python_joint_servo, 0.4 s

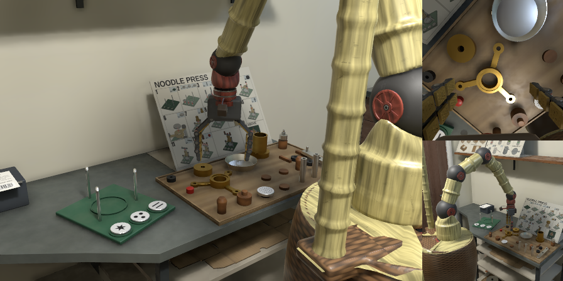R joints -6 23 32 92 1 34 33, 586 61 890, -1 1 -100, -47 -88 -1, 122. Torso joints 261. Base. Camera -429 566 1372, 85 -39 -35, -41 -91 1
arm.servo_j([-0.101, 0.401, 0.559, 1.599, 0.025, 0.586, 0.569])
arm.gripper.move(0.122)
torso.move(0.261)
base.move(0.000, 0.000, 0.000)

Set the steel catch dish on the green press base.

arm.servo_j([0.042, 0.529, 0.491, 1.428, 0.004, 0.690, 0.440])
